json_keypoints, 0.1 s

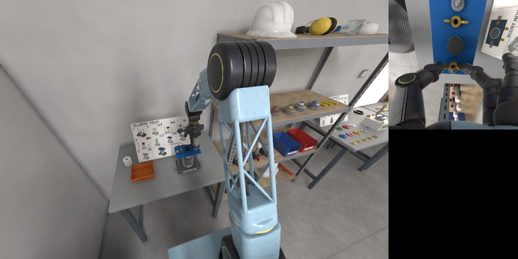R 670 -7 1009, 0 0 -100, 100 1 0, 34, tips 0 -30 176, 30 105 171, 0 27 178, -30 108 170. Camera 23 179 1656, 76 -22 -61, -28 -96 0
{"arm": {"points": [669.5, -6.5, 1128.6, 643.0, -7.0, 1008.5, 696.9, -6.3, 1008.7], "thumb": [0.0, -30.0, 175.8], "index": [30.3, 104.5, 171.5], "middle": [0.0, 27.2, 177.9], "ring": [-30.3, 108.0, 170.0]}}

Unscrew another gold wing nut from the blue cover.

{"arm": {"points": [669.7, -5.0, 1117.0, 650.6, -5.2, 996.9, 689.8, -4.7, 997.1], "thumb": [0.0, -22.0, 173.4], "index": [30.3, 97.5, 175.5], "middle": [0.0, 13.6, 173.6], "ring": [-30.3, 103.0, 172.5]}}
